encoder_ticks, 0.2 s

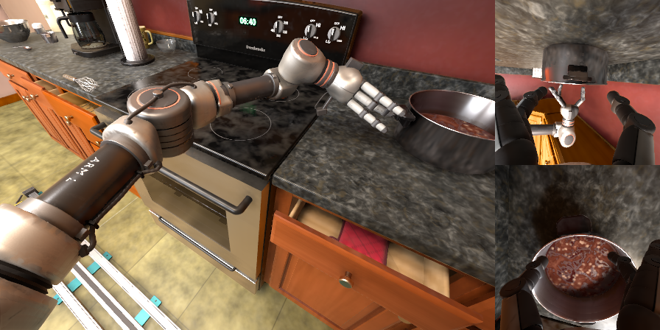R joints -55 146 29 28 -48 93 -16, 683 -538 147, 6 -11 -99, -100 4 -6, 95, tips 0 -57 145, 23 103 129, 0 56 147, -23 103 129. L joints 92 -2 -96 43 -23 45 19, 685 -239 119, 5 -93 -38, 100 5 1, 96, tips 0 58 145, 23 -103 129, 0 -56 147, -23 -103 129. Torso joints 550. Base. Camera 132 13 371, 72 11 -68, 16 -99 0
1419,3714,2372,2368,1504,3111,1871,95,0,-57,145,23,103,129,0,56,147,-23,103,129,3096,2020,951,2540,1787,2556,2264,96,0,58,145,23,-103,129,0,-56,147,-23,-103,129,550,0,0,2048

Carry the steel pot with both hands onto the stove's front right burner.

1398,3717,2434,2336,1377,3122,1842,95,0,-57,145,23,103,129,0,56,147,-23,103,129,3093,2003,949,2531,1788,2547,2265,96,0,58,145,23,-104,128,0,-56,147,-23,-103,129,551,0,0,2048
